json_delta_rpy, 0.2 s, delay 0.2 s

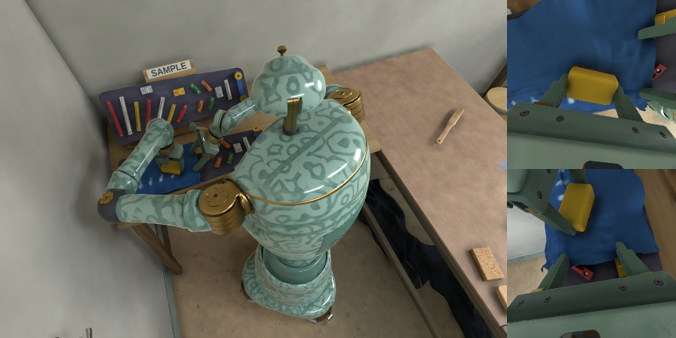R 447 117 87, 26 64 -72, 91 -42 -5, 79. L 475 202 99, 6 5 -100, -78 -62 -8, 72. Base. Camera -275 400 1120, 43 -34 -84, -68 -74 -5

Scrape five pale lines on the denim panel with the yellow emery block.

{"left": {"position": {"x": 16.2, "y": 35.7, "z": -0.4}, "rotation": {"roll": -0.1, "pitch": 0.3, "yaw": 5.6}, "grip": 0.56}}
